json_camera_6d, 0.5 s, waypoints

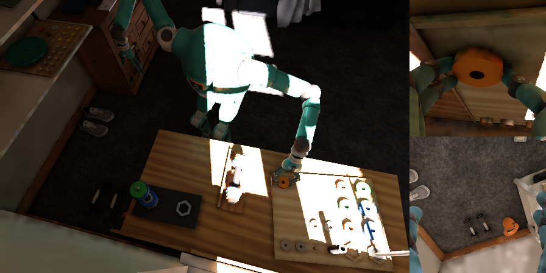R -426 -408 1369, 3 47 88, 83 48 -29, 126, tips 0 -75 146, 12 74 147, -12 74 147. L 399 228 1171, -15 80 58, 96 25 -9, 49, tips 0 34 146, 12 -32 147, -12 -31 147. Base. Camera 1181, -4 -48 -88
{"right": {"position": [-0.426, -0.408, 1.369], "rotation": [0.561, -0.740, 0.370, 0.827, 0.483, -0.288], "gripper": 0.126, "thumb": [0.000, -0.075, 0.146], "index": [0.012, 0.074, 0.147], "middle": [-0.012, 0.074, 0.147]}, "left": {"position": [0.399, 0.228, 1.171], "rotation": [0.214, -0.542, 0.813, 0.965, 0.249, -0.088], "gripper": 0.049, "thumb": [0.000, 0.034, 0.146], "index": [0.012, -0.032, 0.147], "middle": [-0.012, -0.031, 0.147]}, "base": [0.000, 0.000, 0.000]}

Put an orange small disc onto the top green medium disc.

{"right": {"position": [-0.426, -0.408, 1.369], "rotation": [0.562, -0.740, 0.370, 0.827, 0.483, -0.288], "gripper": 0.126, "thumb": [0.000, -0.075, 0.146], "index": [0.012, 0.074, 0.147], "middle": [-0.012, 0.074, 0.147]}, "left": {"position": [0.399, 0.228, 1.171], "rotation": [0.214, -0.542, 0.813, 0.964, 0.249, -0.088], "gripper": 0.029, "thumb": [0.000, 0.007, 0.137], "index": [0.012, -0.009, 0.140], "middle": [-0.012, -0.013, 0.142]}, "base": [0.000, 0.000, 0.000]}
